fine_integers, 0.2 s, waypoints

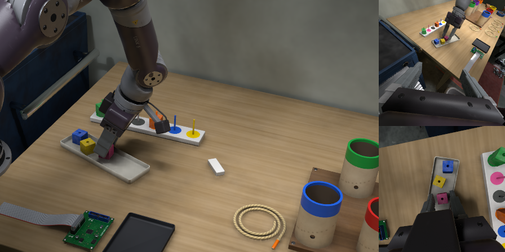R 487 -255 34, 4 41 -91, 99 -12 -1, 38. L 373 47 176, 32 -73 -60, -91 -42 2, 94. Camera -555 -598 782, 83 13 -54, 19 -98 6
48675,-25496,3434,-21105,-18757,-4402,3846,37311,4684,17559,20574,-12996,10106,9400

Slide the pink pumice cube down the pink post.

48747,-25477,3505,-21073,-18732,-4476,1940,37344,4716,17545,20567,-12997,10119,9400
